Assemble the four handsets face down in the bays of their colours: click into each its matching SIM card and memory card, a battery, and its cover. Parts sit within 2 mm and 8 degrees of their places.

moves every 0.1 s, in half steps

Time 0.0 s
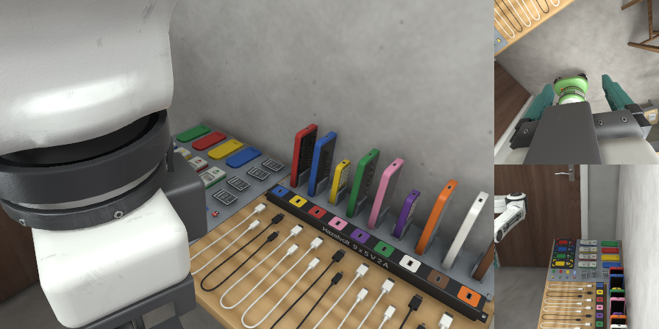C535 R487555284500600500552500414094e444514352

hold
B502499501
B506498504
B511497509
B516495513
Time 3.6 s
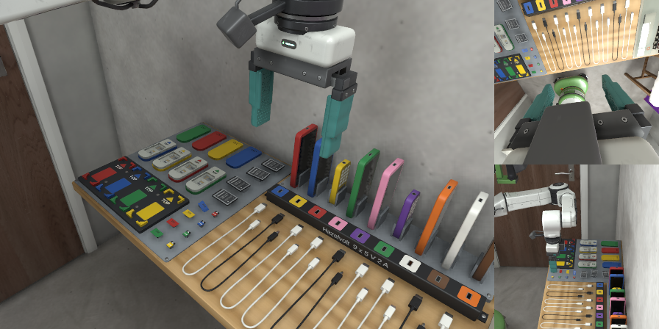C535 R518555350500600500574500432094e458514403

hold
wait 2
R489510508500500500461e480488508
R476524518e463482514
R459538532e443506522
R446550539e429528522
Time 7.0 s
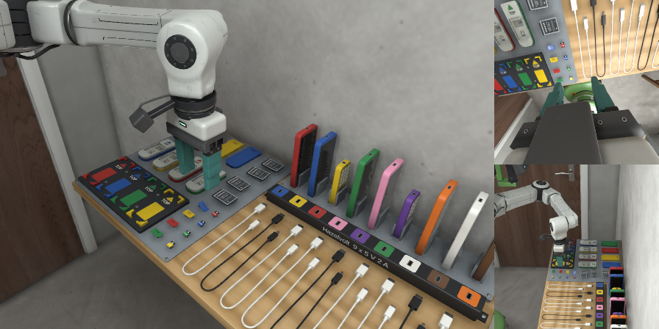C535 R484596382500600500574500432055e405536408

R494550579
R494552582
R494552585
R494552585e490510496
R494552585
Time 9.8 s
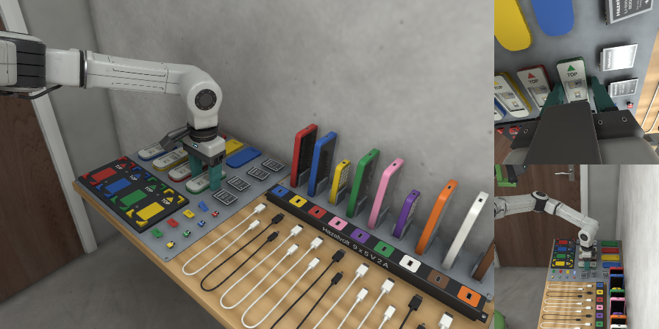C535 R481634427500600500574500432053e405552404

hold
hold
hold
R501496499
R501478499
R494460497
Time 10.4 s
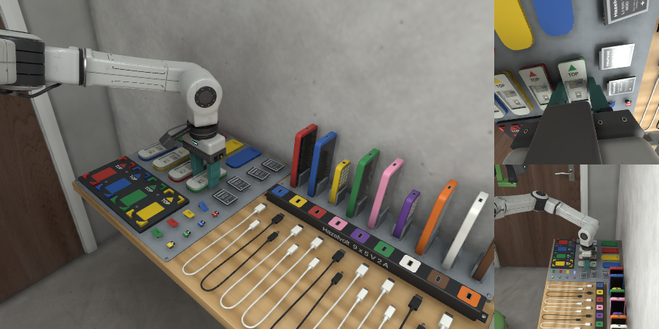C535 R481631427500600500574500432044e405551404

R479454493
R458462483
R434476472e431482487
R415490465e415486477
R408498464e410492468
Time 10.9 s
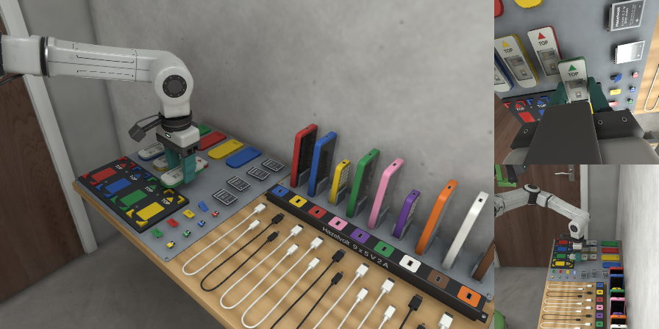C535 R465624421500600500574500432044e390546401

R411498464e414494464
R417500467e421490462
R428504470
R442510475
R459514484
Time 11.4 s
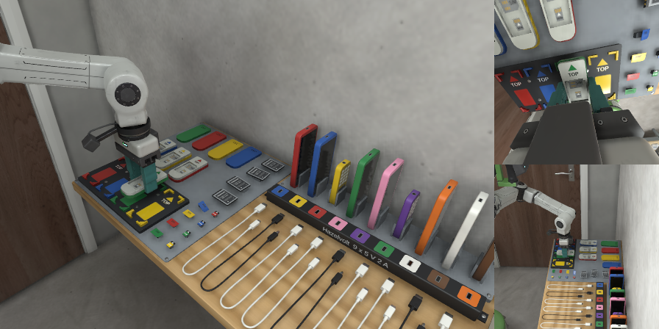C535 R446626413500600500574500432044e370545392

R477516491
R490514496
R496508499
hold
hold
hold
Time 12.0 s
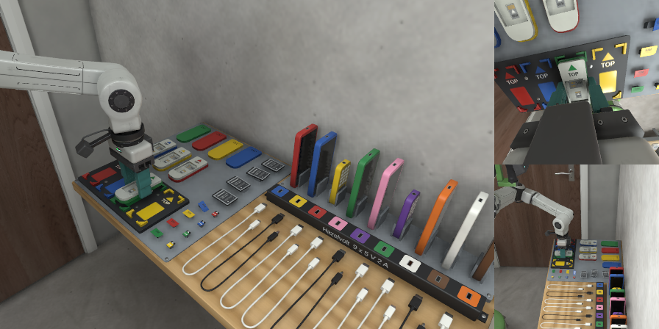C535 R444628412500600500574500432044e368546389

R500506500
R500512500
R500514500
R500512500
R499510499
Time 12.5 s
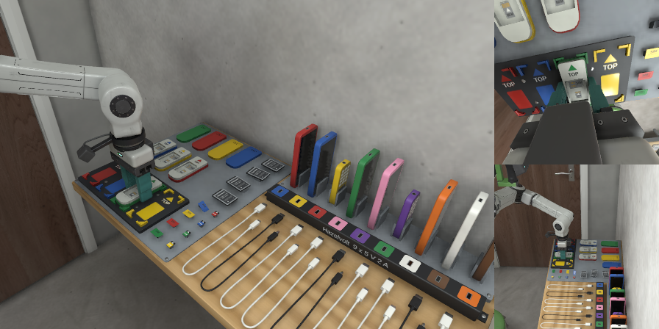C535 R444631412500600500574500432044e368548389

R499510499
hold
hold
R500504500500500500511
hold
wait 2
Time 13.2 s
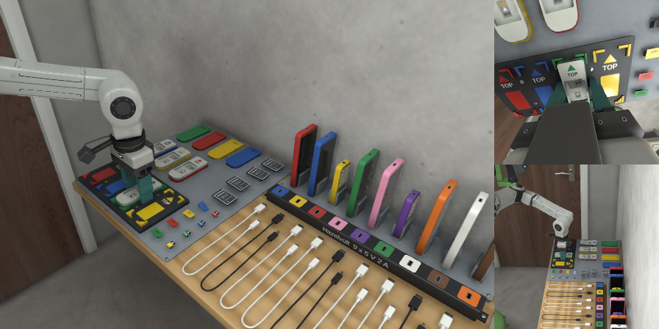C535 R444632412500600500573500432053e369548389

hold
hold
R497494503
R497478503
R508464509
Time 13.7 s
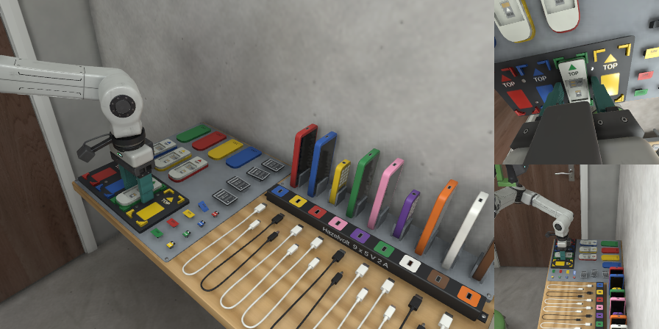C535 R444630412500600500574500432055e368547389

R522464523
R542474543e541484533
R560486561e565492543
R570496574e576500543
R573500574e584504540
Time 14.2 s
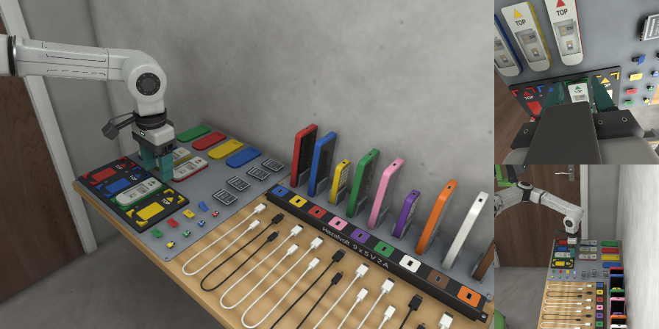C535 R456624425500600500574500432055e381545398

R564502566e576504532
R553508554e563506522
R536514540
R522520523
R510518510
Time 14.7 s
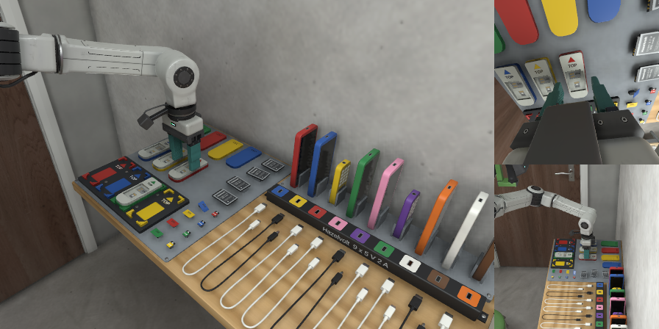C535 R468627437500600500574500432055e396547403

hold
hold
hold
hold
R499506501
R499512501
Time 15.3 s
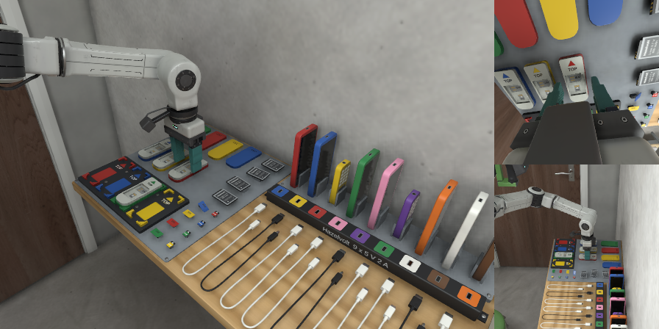C535 R468628438500600500574500432055e397548403

R500522500
R500524500
R500520500
R499512499
R499506499
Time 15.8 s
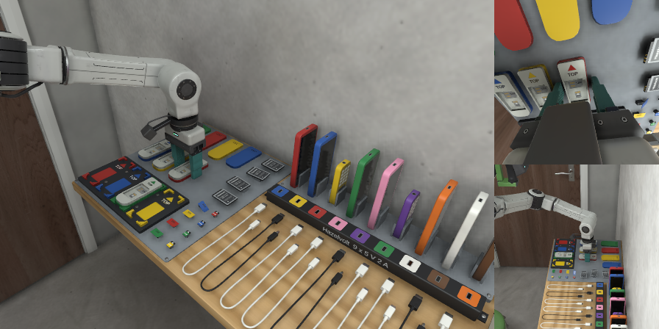C535 R468634438500600500574500432055e398551402

hold
hold
R500504500500500500485
hold
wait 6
R499494499
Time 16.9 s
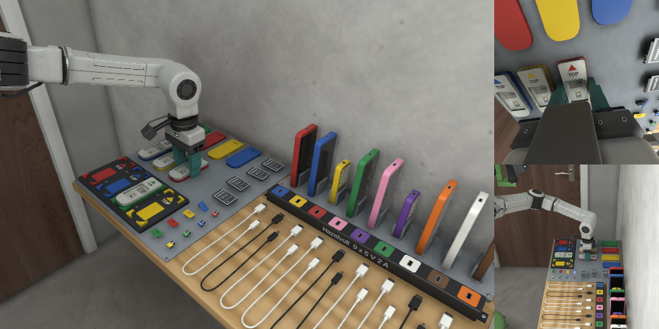C535 R468634438500600500574500432044e398551402

R499476499
R490458498e482474504
R473452498e467468501
R445460495e445474490
R415476491e422484475
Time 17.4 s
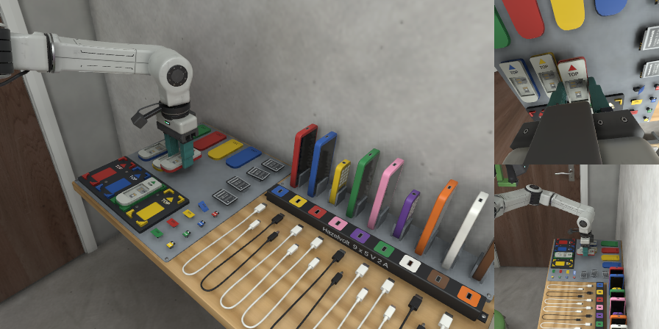C535 R462625438500600500574500432044e391545402

R394490489e407488462
R387498490e409492455
R390500490e414492452
R391500489e421490451
R401502491e431490453
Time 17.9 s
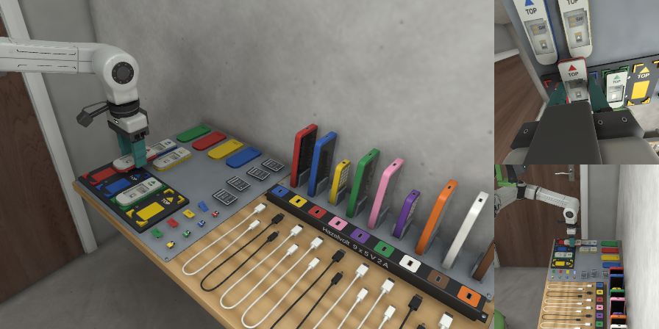C535 R434624435500600500574500432044e368543390

R418508494500498500500
R443516494
R468520495
R484518498
hold
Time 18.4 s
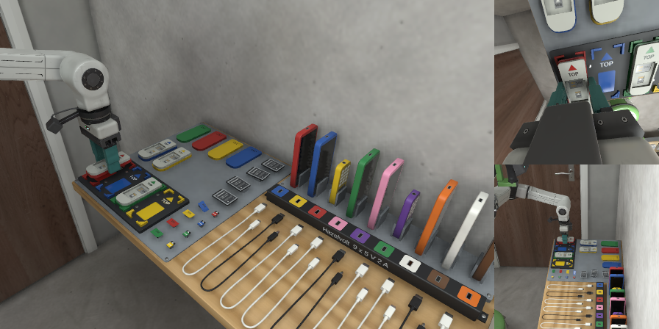C535 R420628434500600500574500433044e360544383

hold
hold
R500506500
R500512500
R500514500
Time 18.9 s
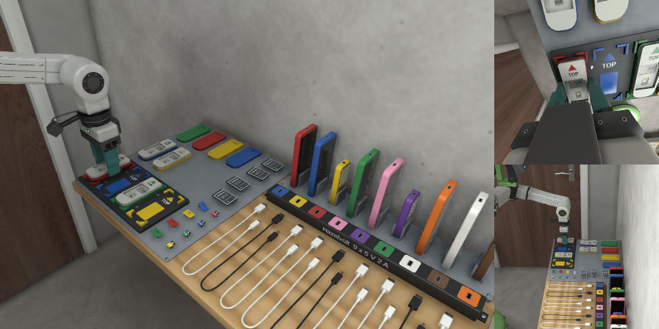C535 R420629434500600500574500433044e360545383

R500512500
R500510500
R500508500
R500504500
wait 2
R500504500500500500511
hold
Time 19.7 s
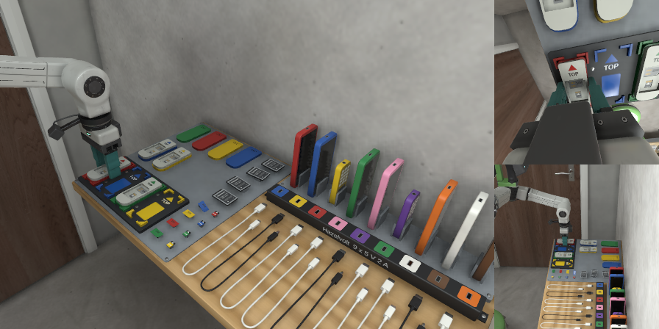C535 R420632434500600500574500433044e360546383

hold
hold
R497504503
hold
R497494503
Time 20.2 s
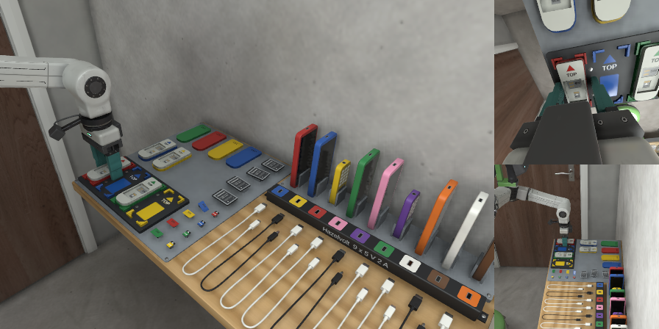C535 R421632433500600500574500433054e361546383

R497478503
R508464509500502500500
R521464521
R539474543500502500500e536482537
R556486560500502500500
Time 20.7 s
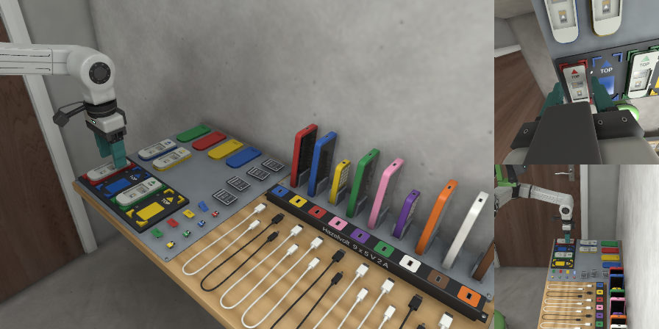C535 R424625438500600500574500432055e364543387

R566496570500504500500
R567500569
R557502561
R548508551501502499500e565502532
R534516537
